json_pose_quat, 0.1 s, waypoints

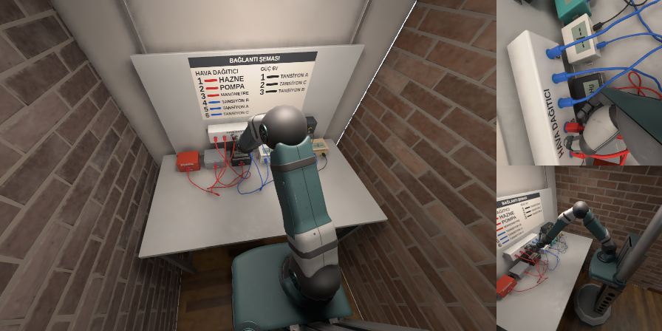R 725 156 200, 88 46 -12, 4 -33 -94, 25, tips 15 20 124, 14 78 125, 6 43 74. Base. Head -7 50. Camera 17 164 811, 64 -8 -77, -12 -99 0
{"arm": {"position": [0.725, 0.156, 0.200], "rotation": [0.505, -0.696, 0.280, -0.427], "gripper": 0.025, "thumb": [0.015, 0.020, 0.124], "index": [0.014, 0.078, 0.125], "middle": [0.006, 0.043, 0.074]}, "base": [0.000, 0.000, 0.000], "head": [-0.119, 0.874]}

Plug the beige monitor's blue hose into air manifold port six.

{"arm": {"position": [0.709, 0.153, 0.200], "rotation": [0.506, -0.695, 0.281, -0.427], "gripper": 0.023, "thumb": [0.015, 0.021, 0.124], "index": [0.014, 0.075, 0.125], "middle": [0.007, 0.043, 0.073]}, "base": [0.001, 0.000, 0.000], "head": [-0.124, 0.884]}
